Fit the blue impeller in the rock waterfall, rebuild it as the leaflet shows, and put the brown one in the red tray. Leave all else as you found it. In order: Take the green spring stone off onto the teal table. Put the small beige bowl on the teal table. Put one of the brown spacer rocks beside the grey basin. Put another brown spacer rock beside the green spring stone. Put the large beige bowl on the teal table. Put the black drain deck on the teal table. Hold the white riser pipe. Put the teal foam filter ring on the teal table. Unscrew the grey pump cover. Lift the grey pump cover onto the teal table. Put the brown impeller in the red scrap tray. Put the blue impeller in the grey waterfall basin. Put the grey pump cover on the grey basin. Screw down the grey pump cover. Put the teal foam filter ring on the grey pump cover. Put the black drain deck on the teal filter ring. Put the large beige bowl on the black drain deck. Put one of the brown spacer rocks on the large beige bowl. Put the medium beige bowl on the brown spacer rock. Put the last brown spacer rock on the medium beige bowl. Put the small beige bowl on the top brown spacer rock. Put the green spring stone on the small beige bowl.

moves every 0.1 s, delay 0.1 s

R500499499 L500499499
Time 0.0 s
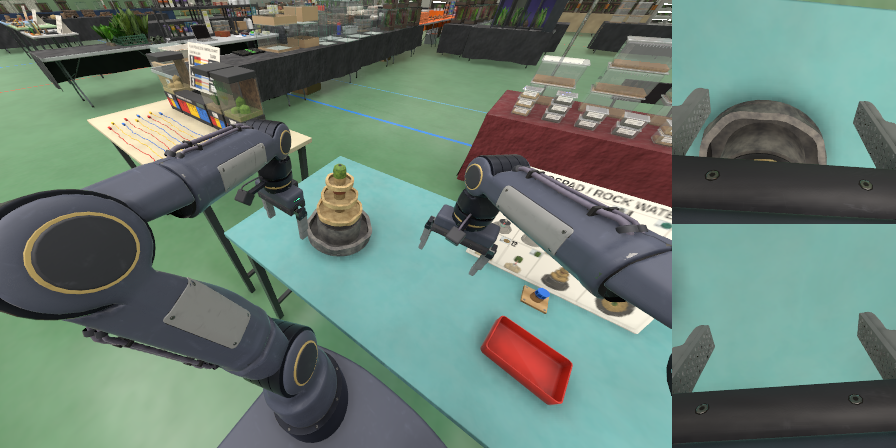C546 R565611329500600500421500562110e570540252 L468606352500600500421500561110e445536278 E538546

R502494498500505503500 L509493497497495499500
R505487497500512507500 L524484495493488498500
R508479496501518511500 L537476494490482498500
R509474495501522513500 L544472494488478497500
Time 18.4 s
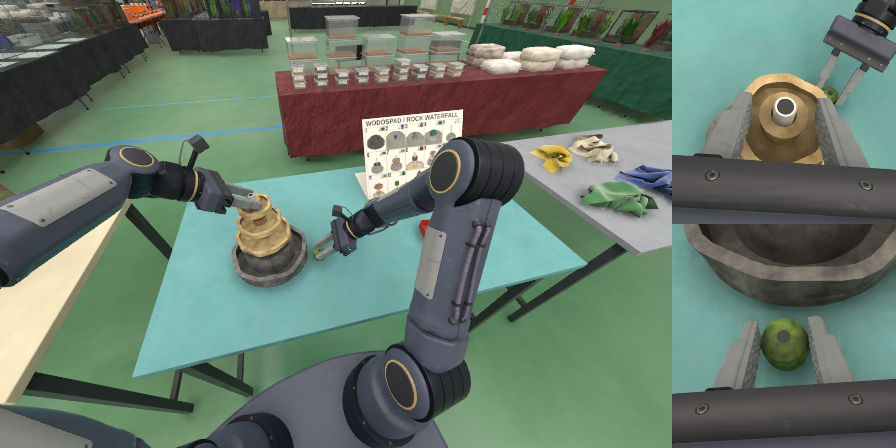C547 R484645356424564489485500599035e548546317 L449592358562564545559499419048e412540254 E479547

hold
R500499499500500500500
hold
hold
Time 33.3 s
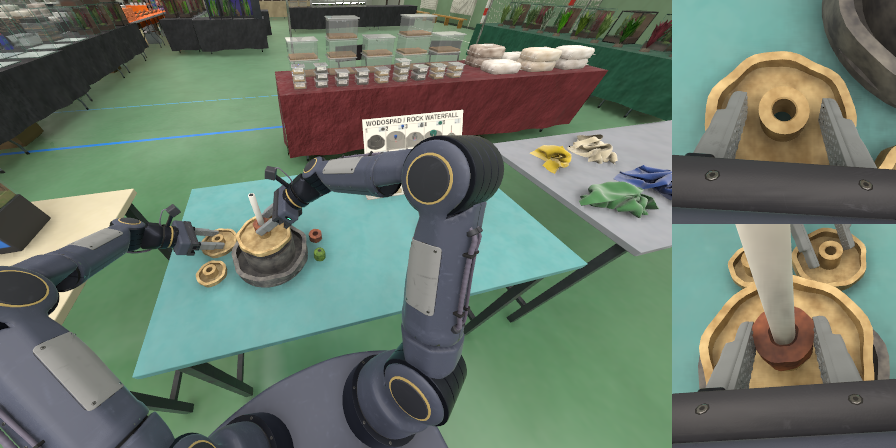C547 R446615356424564489485500599042e536541310 L403646369562564545559500419055e389570277 E479547

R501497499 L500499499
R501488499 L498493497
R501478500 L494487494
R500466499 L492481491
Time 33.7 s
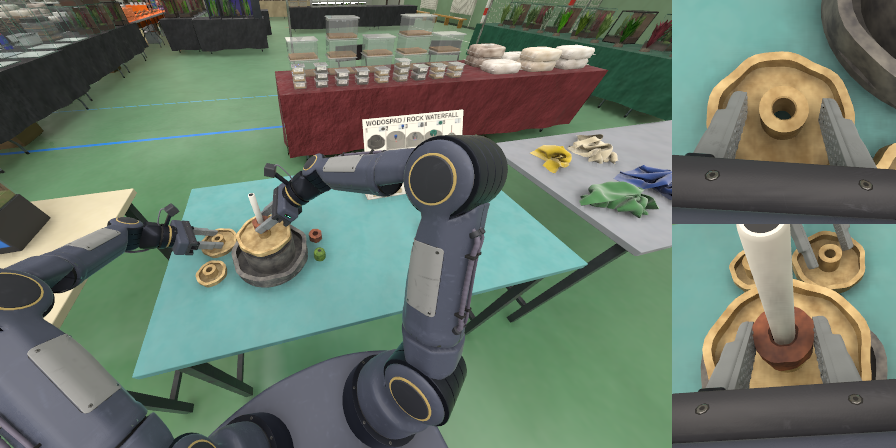C547 R446612356424564489486500599042e536540309 L402644368562564545559500419055e389570277 E479547

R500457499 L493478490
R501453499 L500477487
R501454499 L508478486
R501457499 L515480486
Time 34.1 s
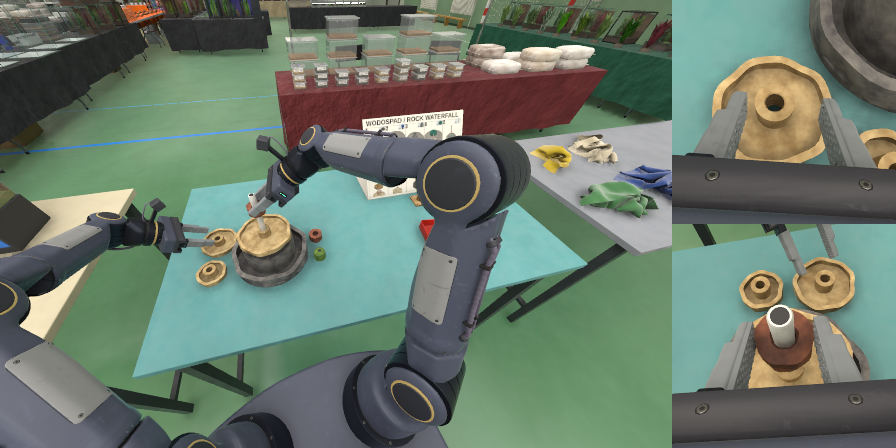C547 R446592356424564489486500599039e539537303 L401635363561564546559500420055e391563270 E479547

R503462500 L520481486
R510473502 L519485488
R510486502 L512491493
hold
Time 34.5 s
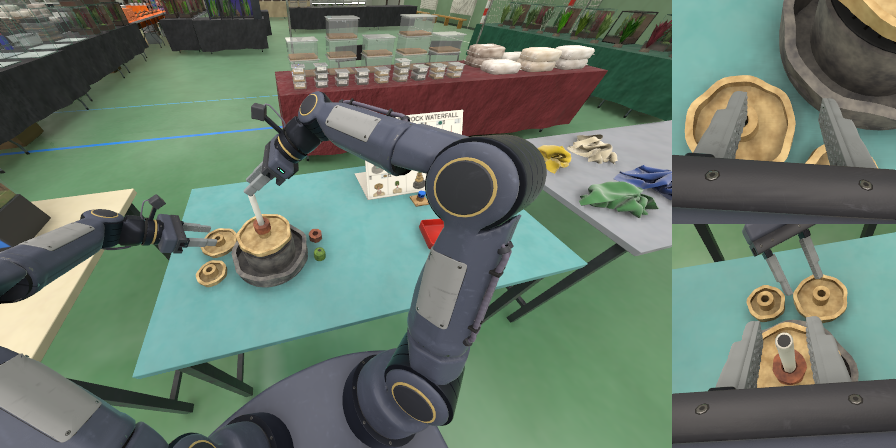C547 R449581357424564489486500599032e540536301 L407629359562564546559500419055e393557266 E479547

hold
R503515499500500500509 L500499499
R506531499500500500521
R508544500 L501499499
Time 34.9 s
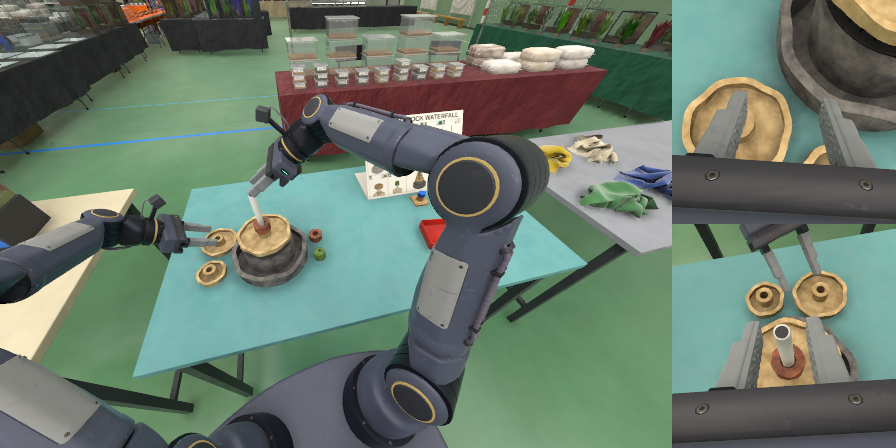C547 R450587357424564489485500599038e541537302 L407629359562564545559500419055e394557265 E479547

R508546500500500500522
R507541499
R505530499
R504516500
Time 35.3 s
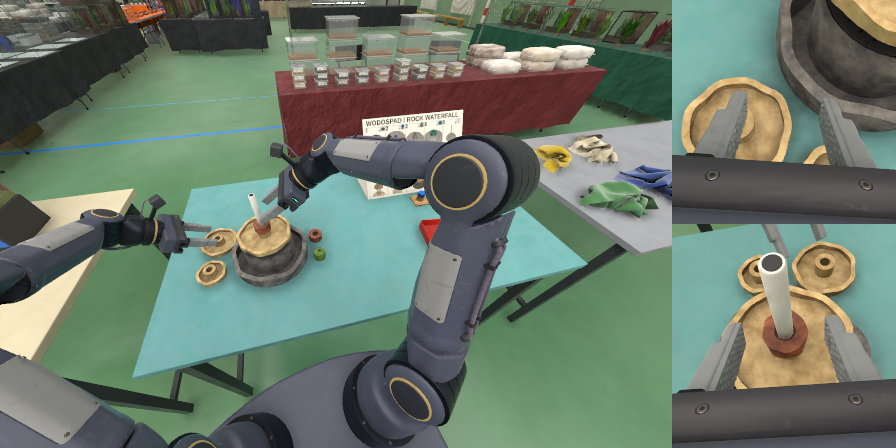C547 R453604357424564489485500599060e541538305 L407629359562564545559500419055e394557265 E479547

R502505499
hold
hold
R494509499
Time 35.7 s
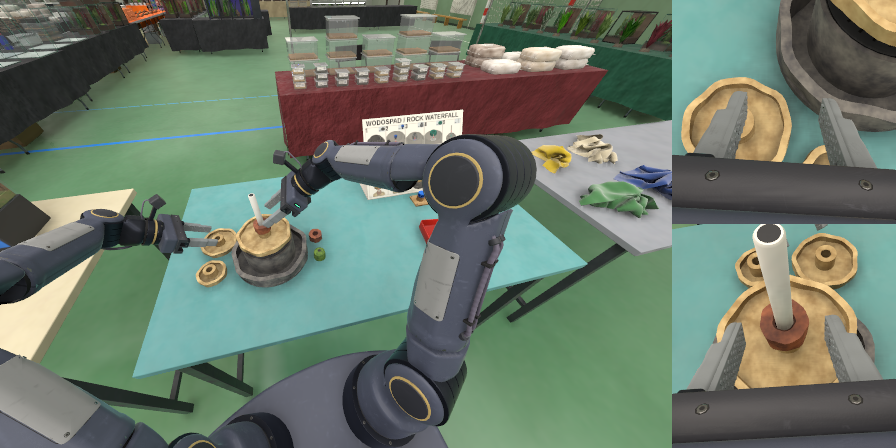C547 R453606357424564489485500599060e541538305 L407629359562564545559500419055e394557265 E479547

R487518498
R485522497
R487519497
R492512498
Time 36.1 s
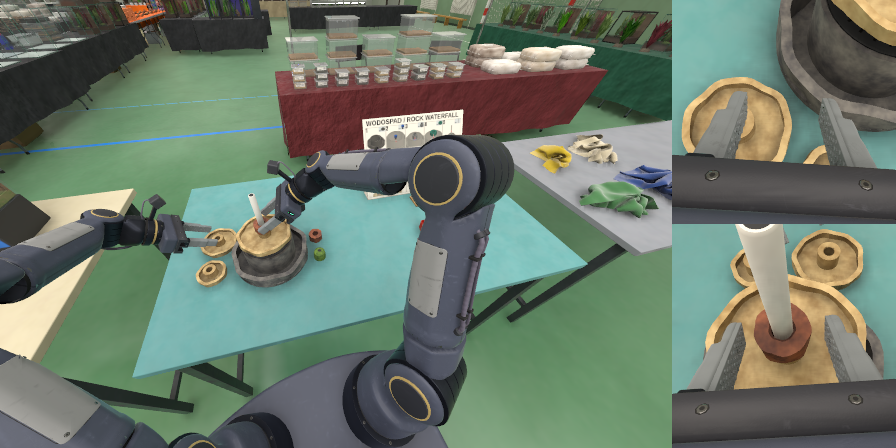C547 R447614357424564489485500599060e537540309 L407629359562564545559500419055e394557265 E479547

hold
hold
R501499499500500500473
R501499499
hold
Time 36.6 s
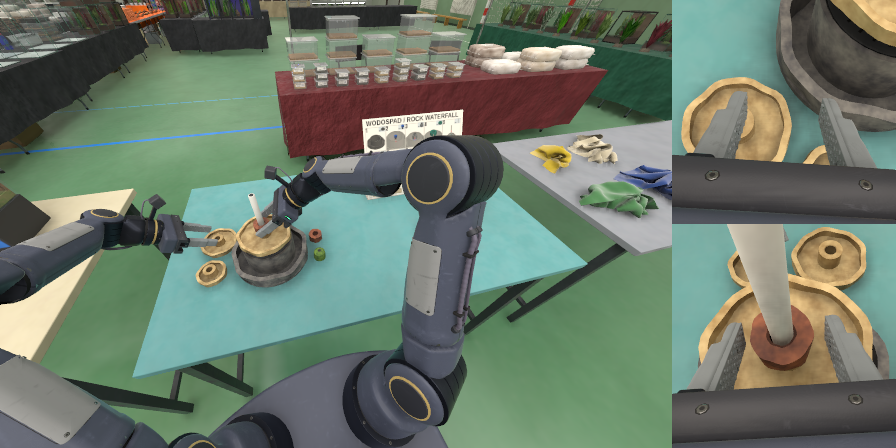C547 R446615356424564489485500599060e536541310 L407629359562564545559500419055e394557265 E479547

hold
hold
hold
R501497499
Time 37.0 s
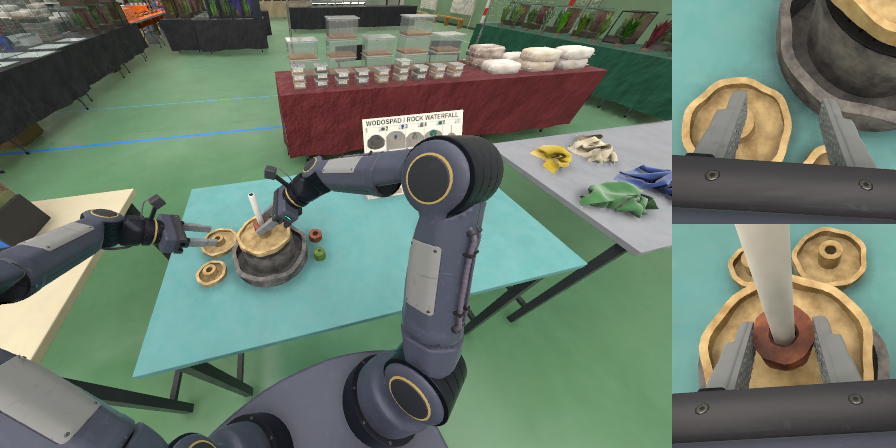C547 R446615356424564489485500599042e536541310 L407629359562564545559500419055e394557265 E479547

R501489499
R501478499
R501465499
R500456499
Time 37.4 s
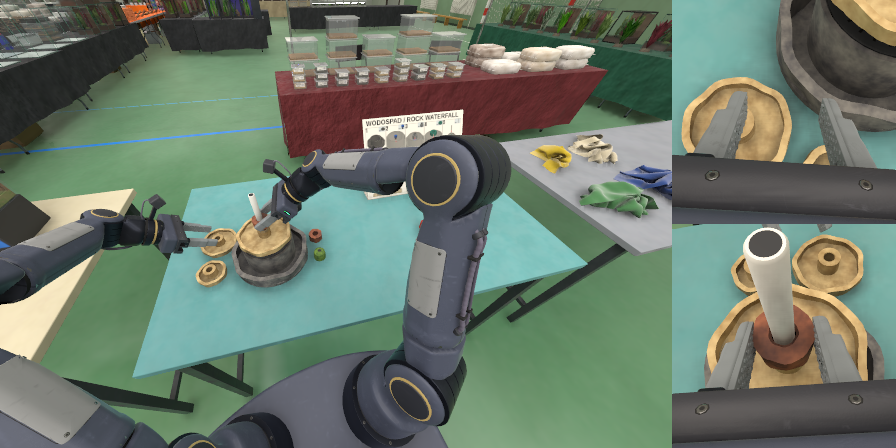C547 R447609356424565489485500599042e537540308 L407629359562564545559500419055e394557265 E479547

R500454499
R500455499
R501458500
R503461500 L502498499
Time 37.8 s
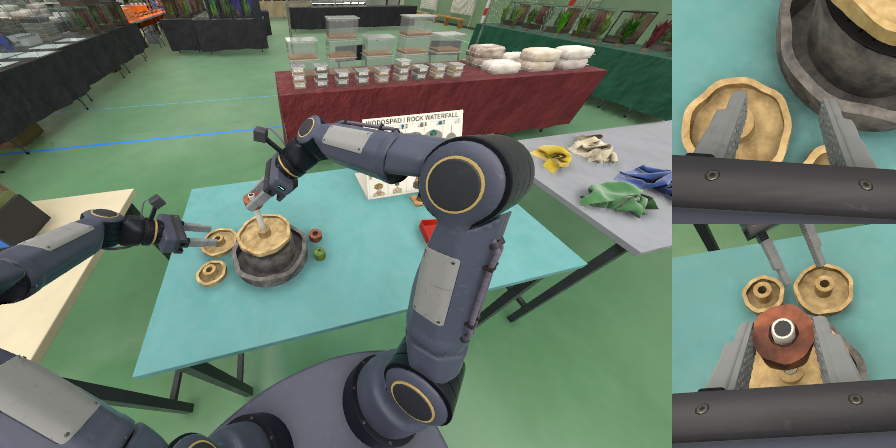C547 R446588356425565489486500599042e539537302 L407629359562564545559500419055e394557265 E479547

R514470502 L506495496
R528478506 L511491493
R543490510 L516487490
R552498512 L519485488
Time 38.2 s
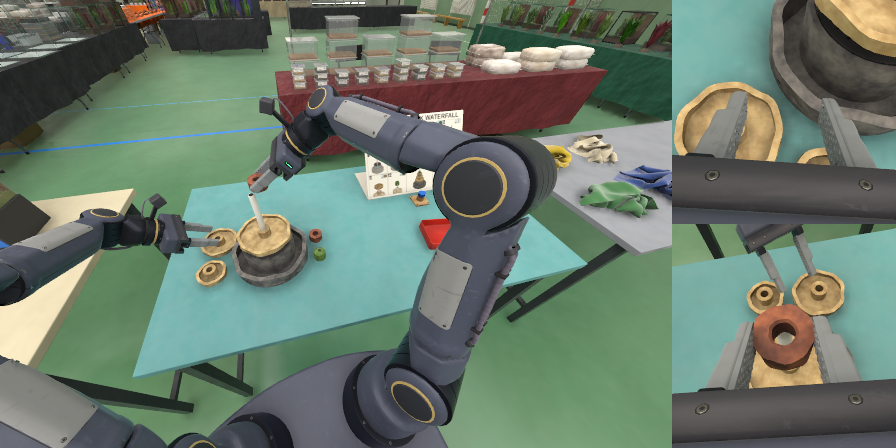C547 R454579358424564489486500599042e542536301 L410627357562564546559500420055e395555264 E479547

R557505512 L521483486
R556509512 L521483486
R549520511 L520484487
R542532510 L520484487
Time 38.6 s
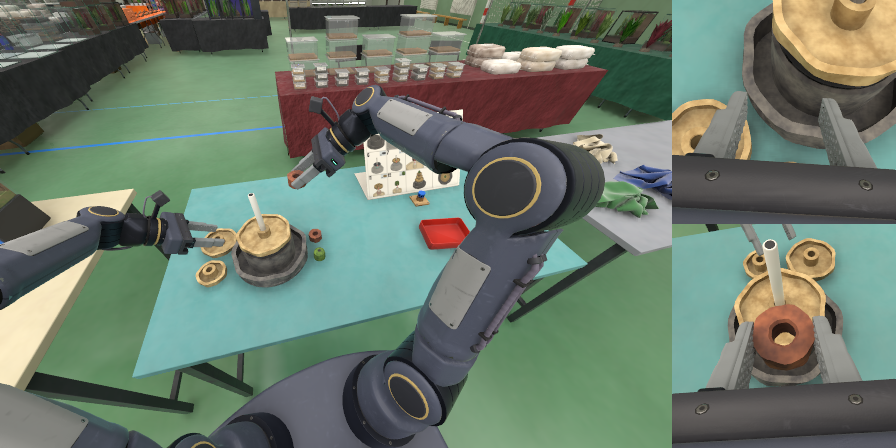C547 R479583365424564489486500599042e552536298 L419619351561564546559500420055e400547256 E479547

R530544506 L521483488
R521552504 L523483489
R514554502 L524486492
R513555502 L525488496
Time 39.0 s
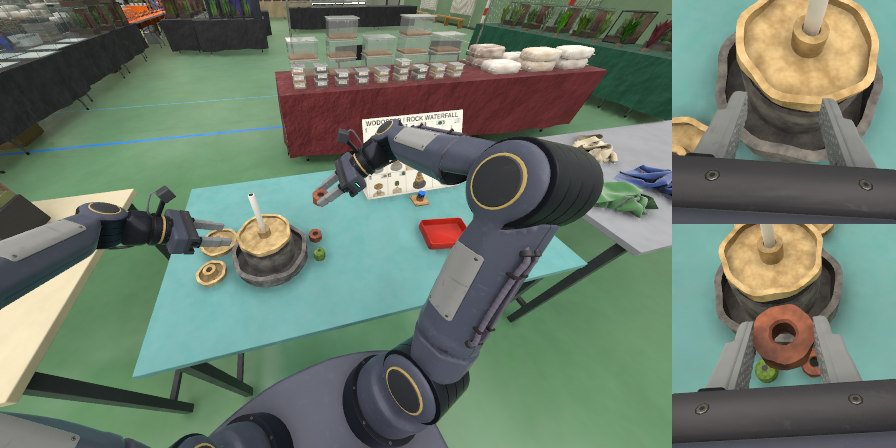C547 R489601367424564489485500599042e553538301 L428613348561564546559500420055e403544251 E479547

R512554502 L526492503
R512557502 L526495508
R509555502e491514527 L522499511
R507554501e490516529 L519500512
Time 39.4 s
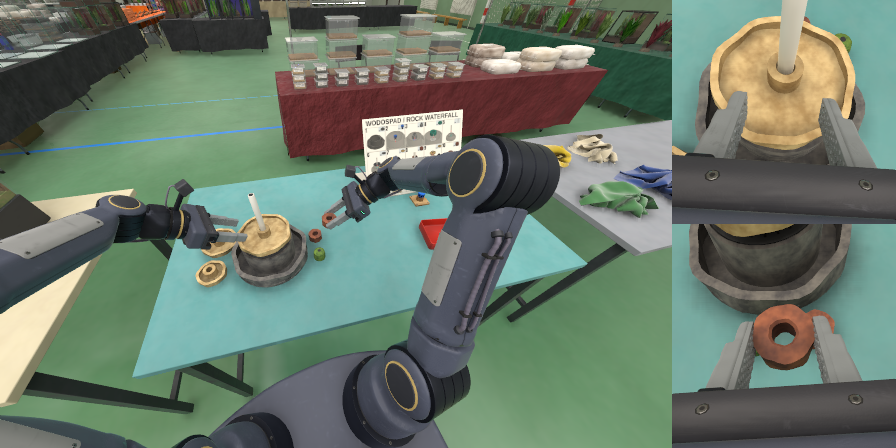C547 R493625368424564489485500599042e551542310 L438611350562564545559500419055e406542250 E479547

R504547500 L515501510
R502536499 L511500507
R500519499 L506499502
hold
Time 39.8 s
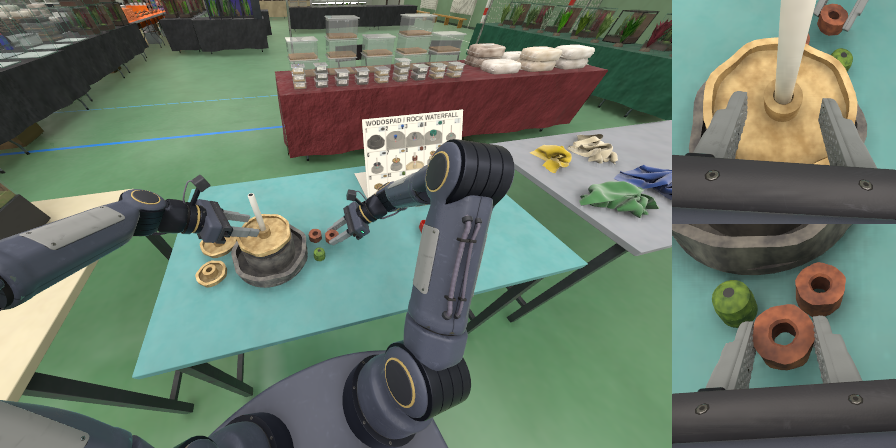C547 R495643368424564489485500599042e548548320 L444611353562564545559500419055e407543254 E479547

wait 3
L500500499
hold
L500500499
hold
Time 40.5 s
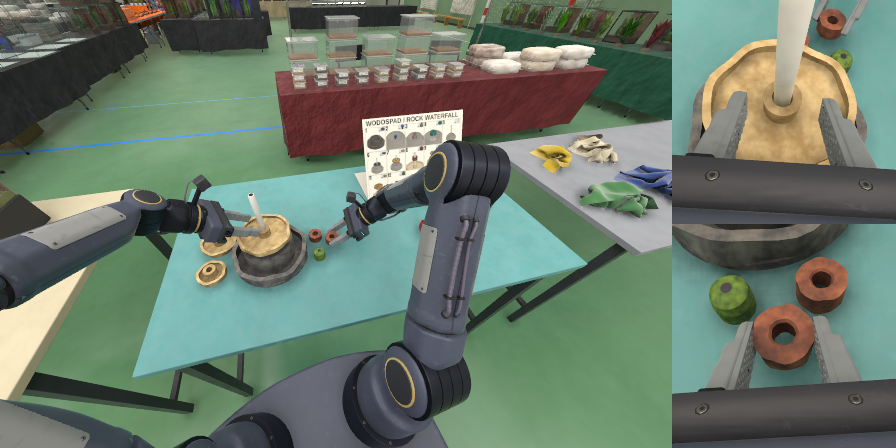C547 R495644368424564489485500599042e548549322 L444611354562564545559500419055e407543255 E479547

hold
R500503499 L505509503
R500508499 L511519507
R500511499 L514523509
R500510499 L512519508
